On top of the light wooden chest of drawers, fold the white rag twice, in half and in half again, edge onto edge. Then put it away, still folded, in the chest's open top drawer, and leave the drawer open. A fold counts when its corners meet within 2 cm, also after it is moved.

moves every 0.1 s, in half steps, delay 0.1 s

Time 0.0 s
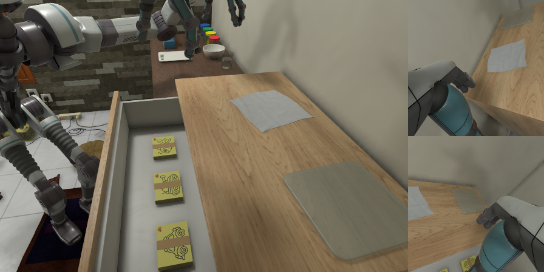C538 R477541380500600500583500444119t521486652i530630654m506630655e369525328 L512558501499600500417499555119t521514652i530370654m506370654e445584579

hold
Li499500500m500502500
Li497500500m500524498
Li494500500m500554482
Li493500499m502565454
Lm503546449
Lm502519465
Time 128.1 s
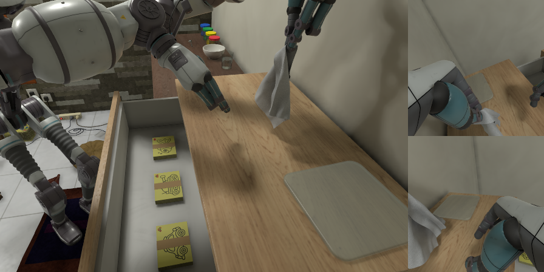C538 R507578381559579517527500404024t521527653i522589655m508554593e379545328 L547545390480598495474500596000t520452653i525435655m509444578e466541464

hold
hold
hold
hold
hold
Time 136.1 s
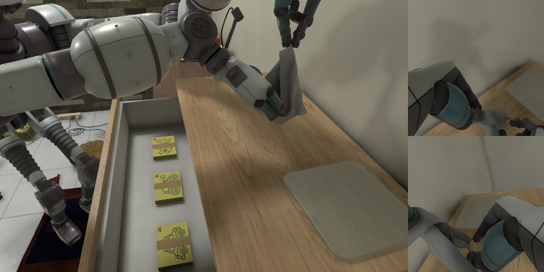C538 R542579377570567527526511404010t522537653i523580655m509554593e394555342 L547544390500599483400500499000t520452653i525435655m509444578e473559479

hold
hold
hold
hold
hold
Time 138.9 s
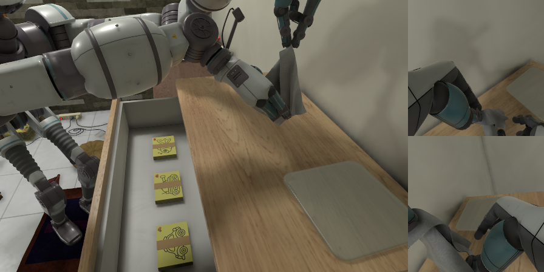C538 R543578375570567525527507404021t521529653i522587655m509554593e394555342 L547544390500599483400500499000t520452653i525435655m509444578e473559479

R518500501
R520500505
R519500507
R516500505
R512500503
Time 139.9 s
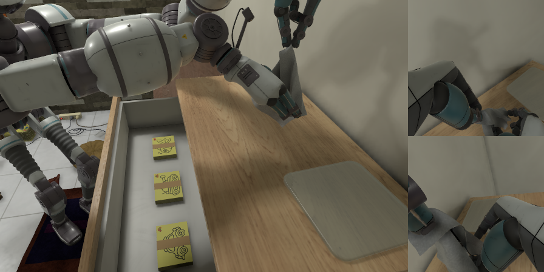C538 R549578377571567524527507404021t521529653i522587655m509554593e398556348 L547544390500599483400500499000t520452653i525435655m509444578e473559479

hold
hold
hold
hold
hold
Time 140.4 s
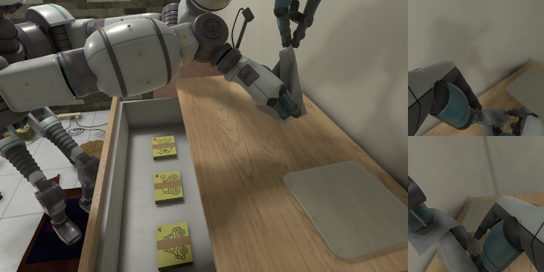C538 R549579377571567524527507404021t521529653i522587655m509554593e398556348 L547544390500599483400500499000t520452653i525435655m509444578e473559479

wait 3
R498498499t500501500i500498500
R497496501t500505500i501495500
R499494502497500501500i501495500
R500496504t500504500i501495500
R500496504498500499500t500503500i500495500
R499496502t500503500i500495500
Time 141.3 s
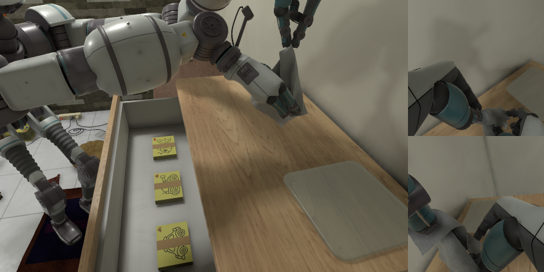C538 R549578377570567524527506404014t522534653i523582655m509554593e398555348 L547544390500599483400500499000t520452653i525435655m509444578e473559479

Rt499503500i500495500
Rt500504500i501495500
Rt500504500i501495500
Rt500504500i501495500
Rt500504500i500495500
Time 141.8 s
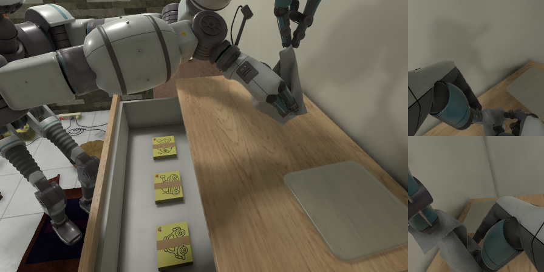C538 R548577377571567523527505404004t522539653i524573655m509554593e397555348 L547544390500599483400500499000t520452653i525435655m509444578e473559479

Rt500504500i500495500
Rt500504500i501495500
Rt500504500i501494500
Rt500504500i501494499
Rt500504500i501495499
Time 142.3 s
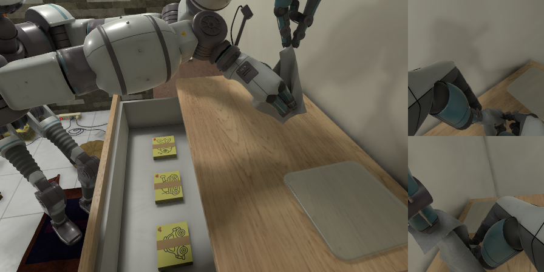C538 R548577377571567523527506404000t522545653i525566655m509554593e397555348 L547544390500599483400500499000t520452653i525435655m509444578e473559479

Rt500505500
Rt499506500i500495499
Rt500505499i500496499
Rt502519493i503481493m500500498
Rt504531486i506468485m500499496
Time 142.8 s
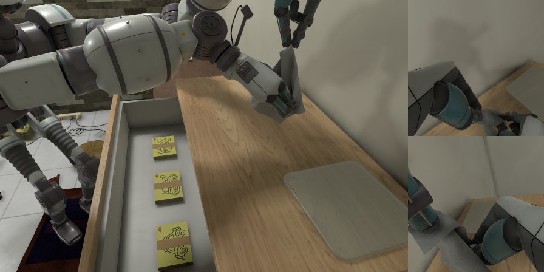C538 R548577377571567523527506404000t521546654i525566655m509554593e397555348 L547544390500599483400500499000t520452653i525435655m509444578e473559479

Rt505540481i508461479
Rm500500496
Rm500500496
Rm500500496
Rm500500496
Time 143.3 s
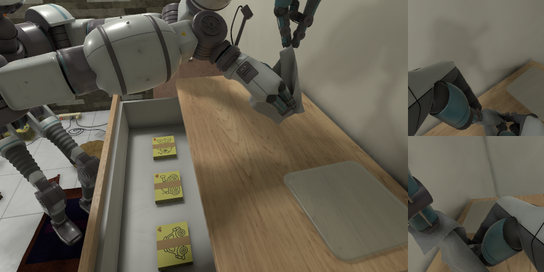C538 R548577377571567523527506404000t522546654i525564655m509554586e397555348 L547544390500599483400500499000t520452653i525435655m509444578e473559479

Rm500500496
Rm500500496
Rm500500497
Rm500501497
hold
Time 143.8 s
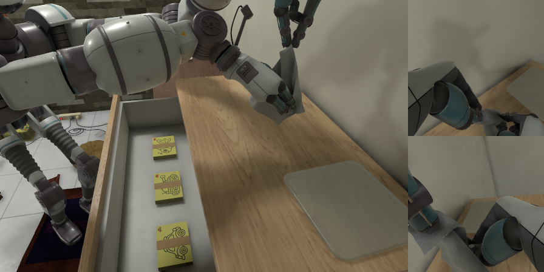C538 R548577377571567523527506404000t522546654i525564655m509554580e397555348 L547544390500599483400500499000t520452653i525435655m509444578e473559479

R496498500m500502499 L500500500500504500500
R491498499e492488493 L500498500498508499500
R484496500498500499500e489490487 L502496501498512499500
R476492502e486494480 L502494501498520499500
R467496501499500502500e481494477 L502498501499526502500
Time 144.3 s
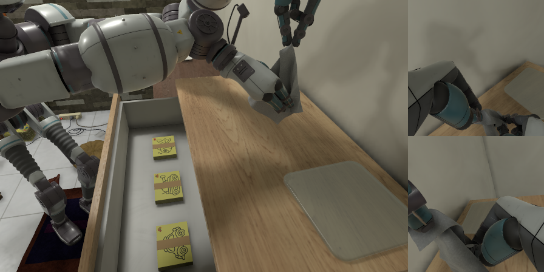C538 R546576377571566523527505404000t522546654i525564655m509556579e396553346 L547543390499598482400500506000t520452653i525435655m509444578e473559480

R464488497499500502500 L503492499497532501500
R462484501499500502500 L500490500498536499500
R460494502497500505500 L501504503500538500500
R465486500498500508500 L505502499499538502500
R466486498498500511500e480478486 L507508497499540502500
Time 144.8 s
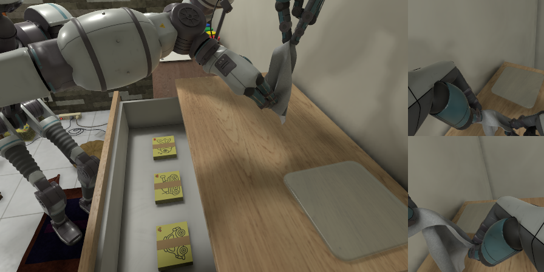C538 R535573377569569521526503403000t522546654i525564655m509556579e390550338 L547542390492598483409500541000t519451653i525435655m509444578e474560482

R465484500497498510500e483472490 L504506498498544499500i508539479
R464484502497498510500 L503504499498544499500e499496495
R465482500498500511500 L503506499500542500500
R466476498497500512500 L502504497500542500500
R466484503496498519500 L501524494502540501500
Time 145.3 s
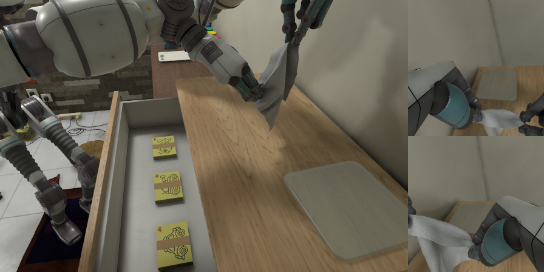C538 R525569377563575520526503404000t522546654i525564655m509556579e385543336 L547544390486598488433500574000t519451653i525434655m509444578e473558479

R471476501495500525500 L504530493502538501500
R473472503493500531500 L506540494503536499500
R473466507491498534500 L504544493503534499500
R474466505491498532500 L501544494503532499500
R475470504492500530500 L501540494503530499500
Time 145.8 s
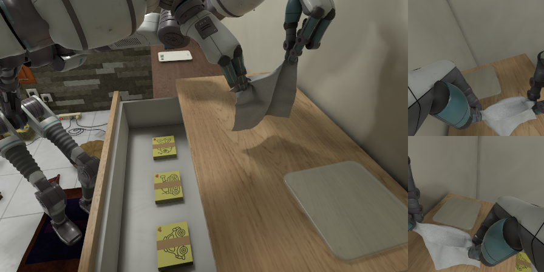C538 R517562377543589515527504404000t522546654i525564655m509556579e386536340 L548553388483598494458498591000t518451653i525435655m509444578e472557473

R481478500493500524500 L501532494503524499500
R487486502496500519500 L502522497503516499500
R493492500498500511500 L501512498503508499500t510464483i507537480
hold
R498498499
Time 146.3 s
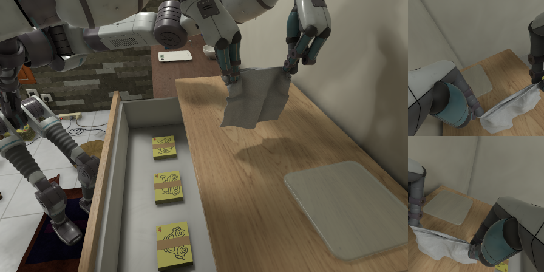C538 R512558378527595512527504404000t522546654i525565655m509556579e389530348 L548560387483599499474496596000t513437647i528455647m509443578e470555468

L500500500t512477489i504517489
hold
hold
Lt509502502i498491504m500502504
Lm500502505
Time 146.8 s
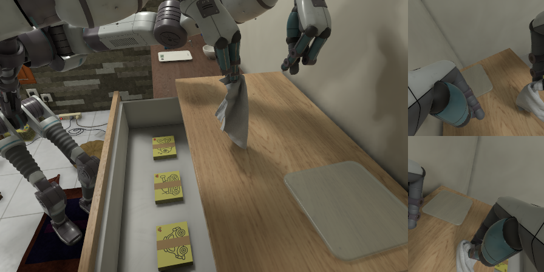C538 R512558377528595511527504404000t522546654i525565655m509556579e389530348 L548560387483599499473496596000t513437647i528454648m509443578e470555468

Lt509503503i498490504
Lt510482493i503511493m500499498
Lt509488496i502505497m500499497
Lt508496500i501497501
Lt507504503i500489504m500499497
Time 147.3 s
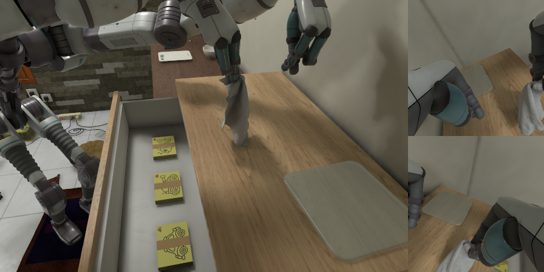C538 R512558377528595511527504404000t522546654i525565655m509556579e389530348 L548560387483599499473496596000t512438649i528452648m509443579e470555468

Lt507508505i500485505m500500497
Lt506508505i500486505m500502501
Lm500503504
Li501491504m500503505
Lt505504502m500502505
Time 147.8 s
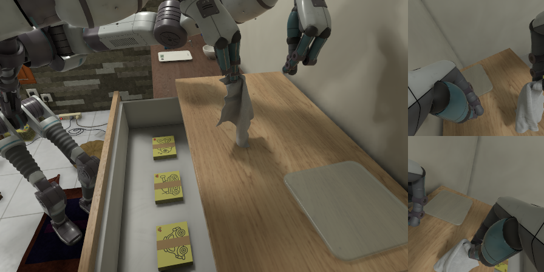C538 R512558377528595511527504404000t522546654i525565655m509556579e389530348 L548560387483599499473496596000t513442652i529446649m509444580e470555468

Lt504504501i501491503
Li502491503m500501504
Lt503505501
hold
hold
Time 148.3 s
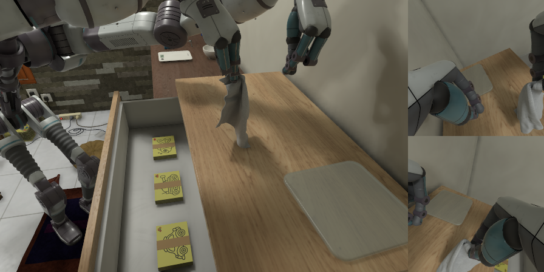C538 R512558377528595511527504404000t522546654i525565655m509556579e389530348 L548560387483599499473496596000t514445652i531439652m509445585e470555468

hold
Lt502495499i501505499m500500501
Lt503481492i500520491
Lt505470485i506529485m500500498
Lt505477489i508523489m500500496
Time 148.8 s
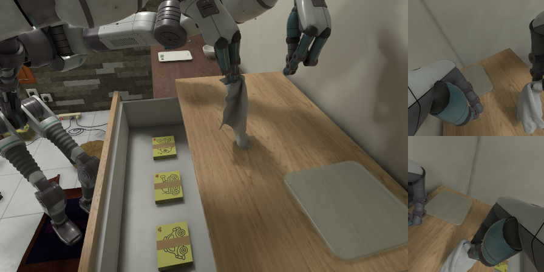C538 R512558377528595511527504404000t522546654i525565655m509556579e389530348 L548560387483599499473496596000t511440649i527447649m508445585e470555468

Lt506487495i504510494m500500497
Lt504497500i506495502m500500497
Lt503504503i505489505m500500497
Lt502509505i504485507m500500497
Lt501509504m500501497
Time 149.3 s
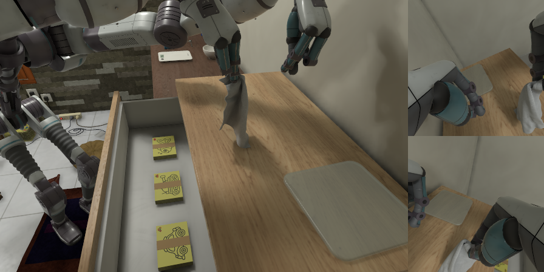C538 R512558377528595511527504404000t522546654i525565655m509556579e389530348 L548560387483599499473496596000t514442651i533443651m508443581e470555468

Lm500502500
Lt502495498i499504498m500502503
Lt505480491i499520491
Lt506469484i503529485m500500501
Lt506477489i507523489m500500497
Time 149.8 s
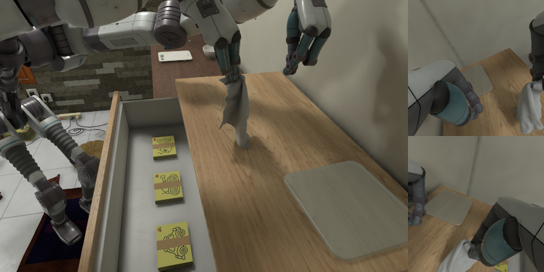C538 R512558377528595511527504404000t522546654i525565655m509556579e389530348 L548560387483599499473496596000t511440649i527447650m508445582e470555468

Lt507487495i504511495m500500497
Lt505497500i505496501m500499497
Lt504503503i504491504m501500497
Lt503509504i503486505m501500497
Lm500501499
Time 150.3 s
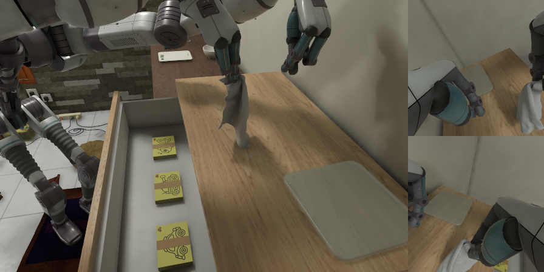C538 R512558377528595511527504404000t522546654i525565655m509556579e389530348 L548560387483599499473496596000t514441650i532444650m509443579e470555468

Lt501506502i501492503m500502502
R502498501500502500500 L500502504499496502500m500502504
R502494501500504500500 L497502510496490502500t501495499i502506498m500501505
R503488502498506499500 L496502519495480504500t502501500i500502500m500500505
R504482505499508497500 L494502526494472506500t503514501i497489502m500500507
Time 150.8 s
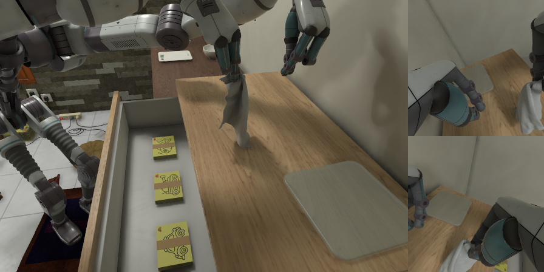C538 R512557377528595511525504403000t522546654i525565655m509556579e389530349 L548560389482598497468497595000t515445652i534440652m509445583e471559470

R505476503499512497500 L491502534492464509500t501524502i495476503m500500507
R503472502499516497500 L488502539489458510500t502522501i496477501m500500506e518562583
R507470504499518497500 L486504543488454512500t502513500i497486500e513562584
R507468504499516497500 L486504543488452512500t502505500i497494500
R505470503500516496500 L484504539488452512500t502501500
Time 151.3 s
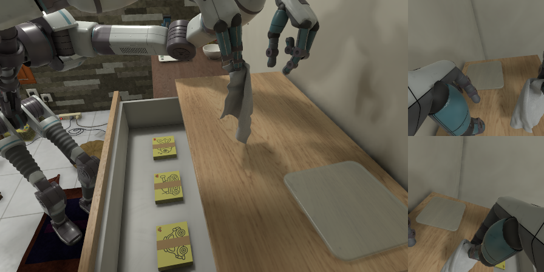C538 R514550378532595507512503401000t522546654i525565655m509556579e391526355 L545561398479596481435501576020t519470653i528414655m509445592e476575490

R504474500500516496500 L480504534487454511500i497500500
R503478502499514497500 L475506527485454510500i497501500
R505482503499512497500 L472506523484454507500t501500500
R505486503499510497500 L467506516483454506500
R503490502499508497500 L464506509481454505500i499500500
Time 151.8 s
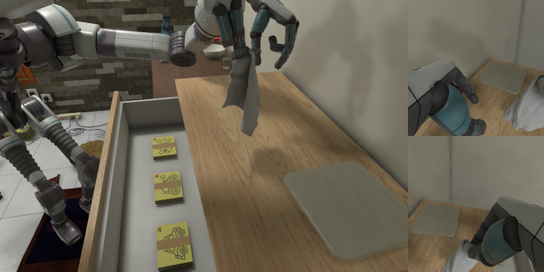C538 R515544379535594503499503400000t521546654i525564655m509556579e394524362 L538562405486590460409504540020t520470653i524414655m509445592e475589507

R504492500499508497500e501490517 L462506505480454502500t501500500i499500500e492536542
R504492500499508497500 L460506504480456502500
R502490504499508497500 L460506504479456504500
R503492502499508497500 L460508504479454504500
R503494499499508497500 L460510502482454503500
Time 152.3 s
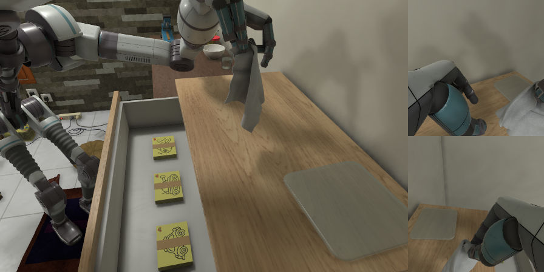C538 R517541379538593499491503400000t521546654i525564655m509556579e396522368 L528563406509579439400505493020t521470653i523414655m509445592e472601518

R503494499499508497500 L461508500482456503500
R502492501501506498500 L466506498485462502500
R503494502501504498500 L472506500487468502500e500508481
R503496502498504499500 L481506500492476502500e501502487
R502498501 L488504500495484501500
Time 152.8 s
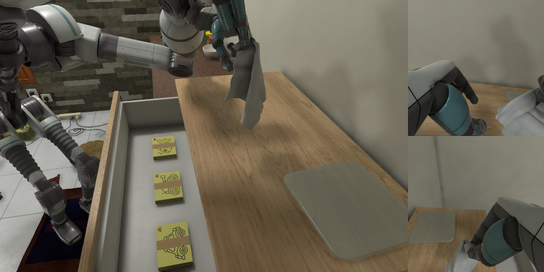C538 R517540379539592497486503401000t521546654i525564655m509556579e397521371 L520564406529570435408501460020t521470653i523414655m509445592e471605514

R502498501500502500500 L494502499
hold
R500500500
hold
hold
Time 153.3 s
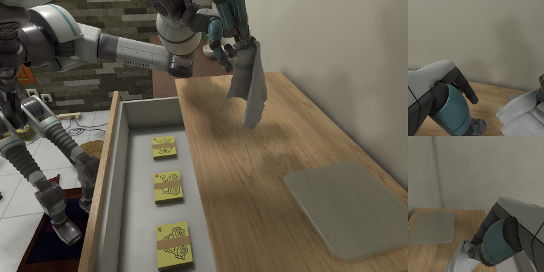C538 R518540379539592497485503401000t521546654i525564655m509556579e397521372 L519564406531569435410501457020t521470653i523414655m509445592e472606513

hold
hold
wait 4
L503502495
L506502490499502502500
L510504480499506502500
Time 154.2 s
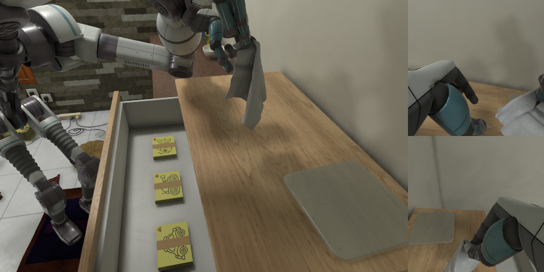C538 R517540379539592497485503401000t521546654i525564655m509556579e397521372 L520565405531569435409500458020t521470653i523414655m509445592e472606513

L513504475498508499500
L516506470498508499500
L516506470498508499500
L513506470498508499500
R498500499 L512504472
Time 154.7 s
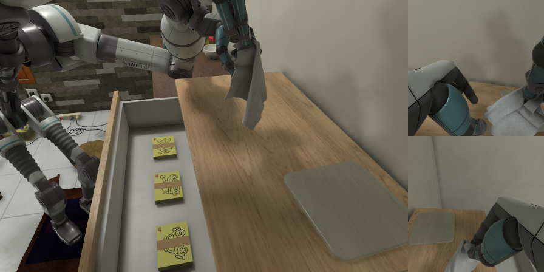C538 R518540379539592497485503401000t521546654i525564655m509556579e397521372 L523566398526569432407500464020t521470653i523414655m509445592e472607509

L510502476498502499500
L507500476
L505500480500502500500
L506500482e502492489
L505500487
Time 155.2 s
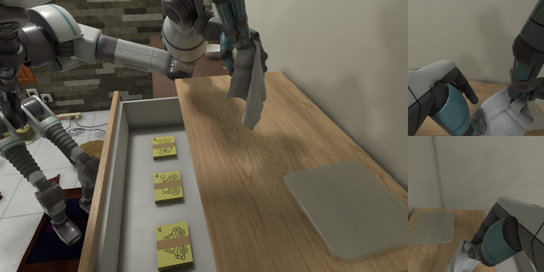C538 R517540379539592497485503401000t521546654i525564655m509556579e397521371 L526567391524569431406500467020t521470653i523414655m509445592e472606504

L503498490
hold
hold
hold
Lt500496500i500504500
L501500498498502499500t500494500i500506500
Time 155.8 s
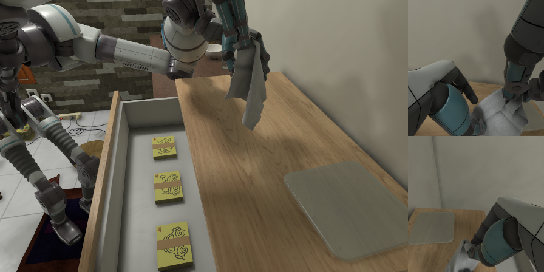C538 R517540379539592497485503401000t521546654i525564655m509556579e397521371 L526566389524568431406500467019t521469653i523415655m509445592e472606503

Lt500494500i500506500
Lt500495500i501506500
Lt500495500i501506500
L501500498t500495500i501506500
L501500498500502500500t500495500i501506500
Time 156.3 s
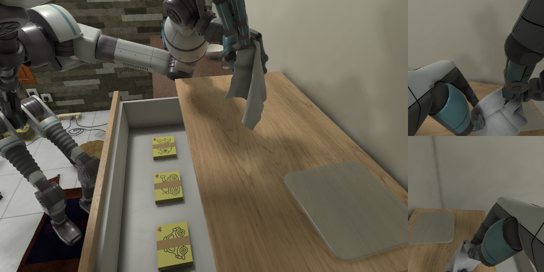C538 R517540379539592497485503401000t521546654i525564655m509556579e397521371 L526566389524568431405500467005t521461654i524425655m509445592e472606503

Lt500495500i501506500
L501500498t500495500i501506500
Lt500495500i500506500
Lt500495500i500506500
Lt500494500i501506499
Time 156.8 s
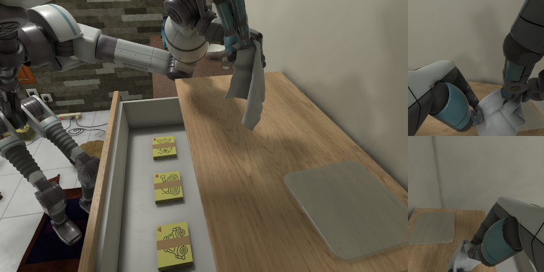C538 R517540379539592497485503401000t521546654i525564655m509556579e397521371 L527566389523568430405500468000t522454654i525432656m509445592e472606503

Lt500494499i501506498
Lt500496499i501505499
Lt501483494i503518493m500500498
Lt503470488i506532486m500501496
Lt505461481i508541479
Lm500500496
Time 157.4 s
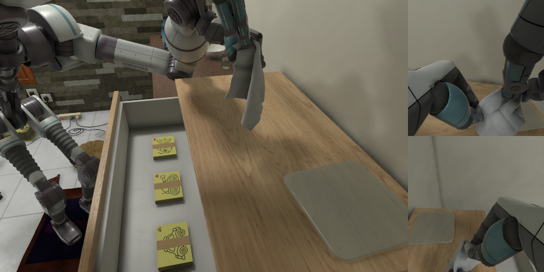C538 R517540379539592497485503401000t521546654i525564655m509556579e397521371 L527566389523568430405500468000t522453654i525434655m509446590e472606503

Lm500500496
Lm500500496
Lm500500496
Lm500500496
Lm500500496
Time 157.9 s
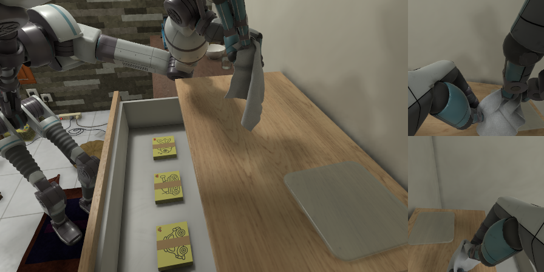C538 R517540379539592497485503401000t521546654i525564655m509556579e397521371 L527566389523568430405500468000t522453654i525435655m509446584e472606503

hold
Lm500499498
hold
Lm500498499
Lm500499499
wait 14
L503500502500506500500
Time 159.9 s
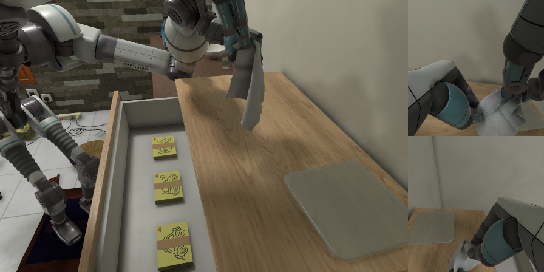C538 R517540379539592497485503401000t521546654i525564655m509556579e397521371 L527566389523568430405500468000t522453654i525435655m509444579e472606503

R500500500500498500500 L508500507500514500500
R503500499500496500500 L517500515500522500500
R501500498502494501500 L521500519500530500500
R501500498501494503500 L524500522500538500500
R499502497501494503500 L527496521501542498500
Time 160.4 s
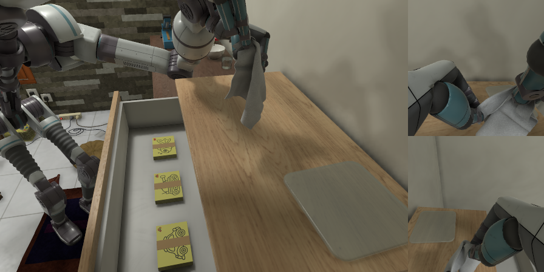C538 R517540379538592499489504401000t521546654i525564655m509556579e396521370 L530566392507568427400500491000t522453654i525435655m509444579e471607510

R498508499500492500500 L528492516504544498500e502484524
R497512498500488500500 L525488508509544496500
R492514498500486500500 L525484501516544493500
R492516498502486501500 L524484495518544492500
R492518498502486501500 L522484494520544491500
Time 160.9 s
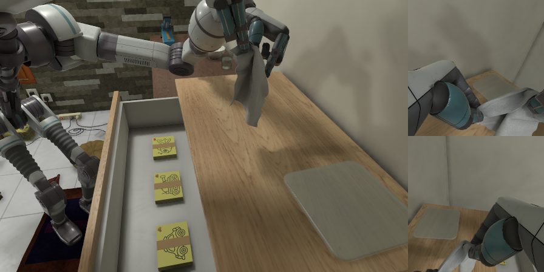C538 R516542379538593502498503400000t521546654i525564655m509556579e394522364 L535564394483575436404502528000t521452654i525435655m509444579e473602511

R494518499500486500500 L522484494520542491500
R493518500500486500500 L521484492520542491500
R491518499502488501500 L520484491518542490500
R494520499502488501500 L517488487517542487500
R496522500501488503500e489506479 L514492485516540484500
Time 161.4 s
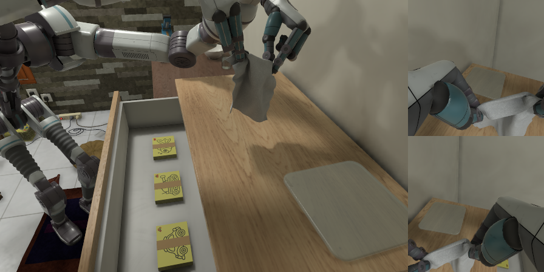C538 R514548379537593508511504401000t521547654i525564655m509556579e391525354 L541560393468587463426501567000t521452654i525435655m509444579e476583495

R497522501501488503500 L512494484515538483500
R497520501499488502500 L509494485513538482500
R497522498499490502500 L507494484513540482500
R497522501501490503500 L507496481515540483500
R498520499501490503500 L509496482512536484500
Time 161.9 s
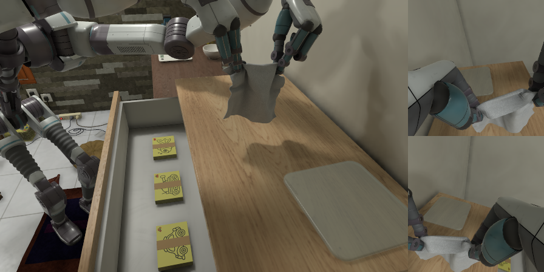C538 R514554379534594511522503402000t521547654i525564655m509556579e389528350 L544559390472595487456500590000t520451653i525435655m509444579e474567479

R498518499501492503500 L506496485511532486500
R498514499500494500500 L505498491509524489500
R499510502500496500500 L501498494507514492500
L501498498503506495500
hold
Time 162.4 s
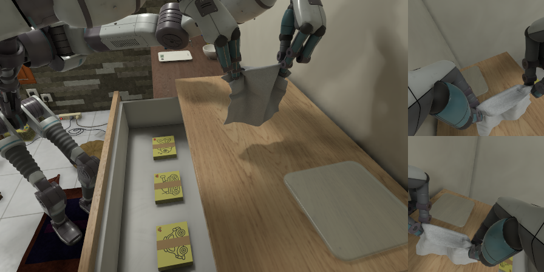C538 R513557379532594512526504404000t521547654i525564655m509556579e388530347 L545559388479598498473496596000t520451653i525434655m509444579e471557470

L502500501
hold
hold
hold
L500500500
hold
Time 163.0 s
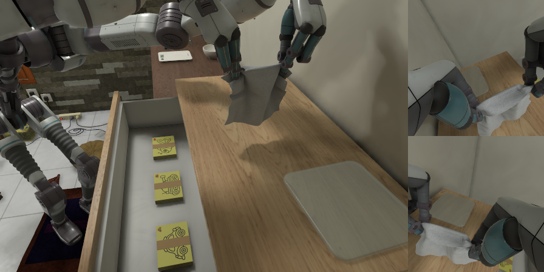C538 R513557379532594512526504404000t521547654i525564655m509556579e388530347 L545559388479598498473496596000t520452653i525435655m509444579e471557470

hold
hold
hold
hold
hold
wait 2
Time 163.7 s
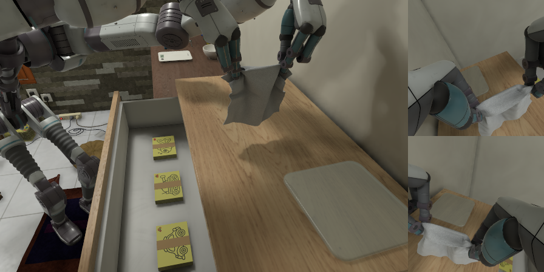C538 R513557379532594512526504404000t521547654i525564655m509556579e388530347 L545559388479598498473496596000t520452653i525435655m509444579e471557470

hold
hold
hold
hold
hold
